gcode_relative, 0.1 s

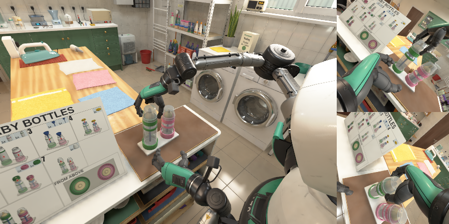R 520 -98 1051, 1 1 -100, 88 47 2, 51, tips 15 13 124, 24 79 125, 6 78 125, -10 43 56, -22 42 51. L 389 -65 960, 62 -71 -34, -75 -66 0, 70, tips 15 -5 125, 24 -90 126, 6 -90 126, -10 -41 66, -22 -39 60. Base. Camera 198 234 1420, 46 -64 -61, -78 -62 6

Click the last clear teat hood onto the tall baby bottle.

T1 G91 G1 X0.1 Y0.0 Z-3.6 A0.0 B0.0 C0.0 S35.8
T2 G91 G1 X0.0 Y0.0 Z0.0 A0.0 B0.0 C0.0 S69.9
